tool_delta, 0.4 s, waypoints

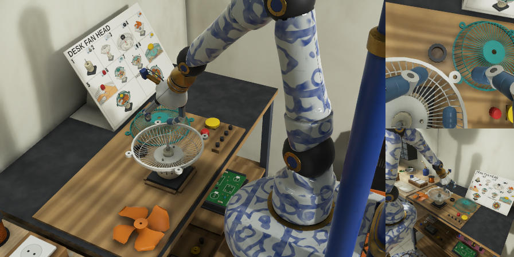R -126 783 1087, -41 85 34, 76 10 65, 56, tips 0 -36 146, 31 18 147, -31 18 147. Base. Camera 960, -2 61 79, 100 4 0

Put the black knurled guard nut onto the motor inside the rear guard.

R546466541503484464500t500500500i500500500 B500500500
